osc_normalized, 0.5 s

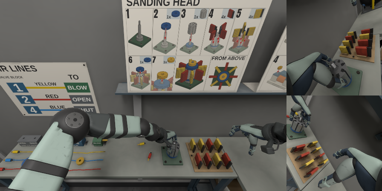R 452 -405 199, 0 -1 -100, 97 23 0, 79, tips 13 -7 104, 20 82 105, 5 86 105, -9 33 56. L 507 -153 86, -20 -30 -94, -83 56 -1, 36, tips 13 -6 105, 12 -71 106, 5 -38 53, -8 -37 47. Base. Head 0 35. Camera 142 -3 653, 82 0 -57, 0 -100 0

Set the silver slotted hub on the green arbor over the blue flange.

[0.031, 0.230, -0.177, -0.175, -0.083, 0.603, 0.02, 0.001, 0.109, 0.003, -0.001, -0.110, 0.000, -0.001, -0.112, 0.000, 0.000, 0.000, 0.000, 0.020, 0.039, 0.148, 0.000, 0.000, 0.000, -0.07, -0.001, 0.066, 0.000, -0.002, -0.070, 0.000, 0.000, 0.003, 0.010, 0.000, 0.003, 0.006, 0.000, 0.000, 0.000, 0.000, 0.000]
